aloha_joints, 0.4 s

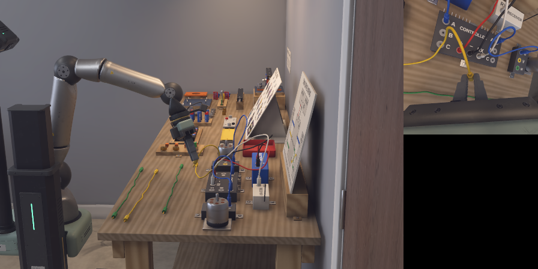R joints 73 6 -20 102 -15 51 -18, -31 -509 115, -25 -35 -90, -88 -31 37, 11. Torso joints 329. Base. Camera -1801 -705 670, 96 9 -26, 9 -100 -2
[1.280, 0.113, -0.352, 1.782, -0.258, 0.892, -0.314, 0.10, 0.329, 0.000, 0.000, 0.000]

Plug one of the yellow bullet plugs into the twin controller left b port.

[1.187, 0.168, -0.375, 1.767, -0.257, 0.657, 0.191, 0.00, 0.329, 0.000, 0.000, 0.000]
